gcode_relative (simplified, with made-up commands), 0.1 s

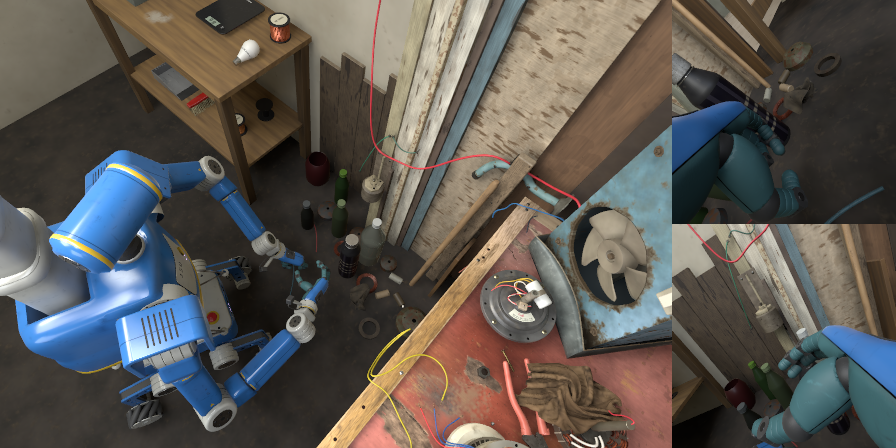R 477 -63 426, 0 94 -34, 100 0 0, 64, tips 15 7 124, 21 87 125, 4 87 125. L 464 58 174, 0 0 -100, -89 45 0, 12, tips 18 -28 106, 18 -66 108, 6 -43 75. Base. Camera 296 -557 1740, 23 41 -88, 91 -42 4

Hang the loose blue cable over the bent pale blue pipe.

T1 G91 G1 X-0.1 Y0.1 Z-8.7
T2 G91 G1 X-0.1 Y-0.2 Z-8.7 A0.0 B0.0 C0.0 S11.8
